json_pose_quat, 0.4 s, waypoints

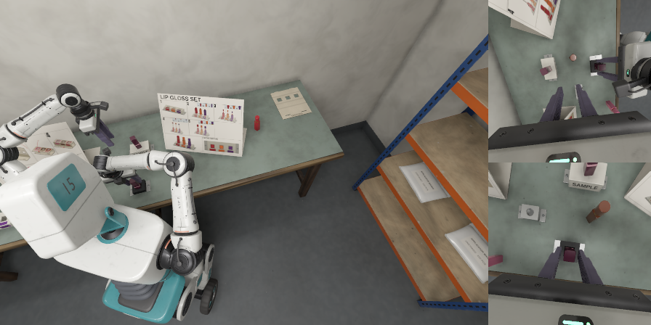R 312 172 874, 18 11 -98, 50 -87 0, 42. L 418 260 1037, 0 0 -100, -86 -51 0, 33. Base. Camera -3 -486 1836, 48 16 -86, 25 -97 -4
{"right": {"position": [0.312, 0.172, 0.874], "rotation": [0.027, -0.960, -0.257, -0.103], "gripper": 0.042}, "left": {"position": [0.418, 0.260, 1.037], "rotation": [0.000, -0.867, 0.497, 0.000], "gripper": 0.033}, "base": [0.000, 0.000, 0.000]}

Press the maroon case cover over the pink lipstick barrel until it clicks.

{"right": {"position": [0.290, 0.159, 0.933], "rotation": [0.028, -0.960, -0.257, -0.103], "gripper": 0.070}}
